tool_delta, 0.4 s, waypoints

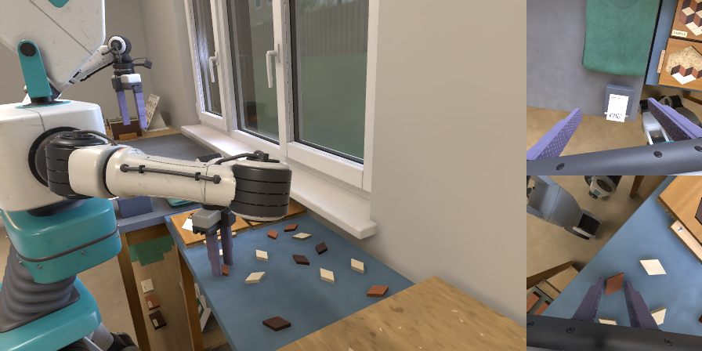R -134 486 735, 0 100 0, 47 0 88, 40. L -472 189 1204, 0 100 0, 69 0 -72, 128. Base. Camera 505, -2 33 94, 100 6 0

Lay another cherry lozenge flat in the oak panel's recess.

R500500500500500500460 B500500500
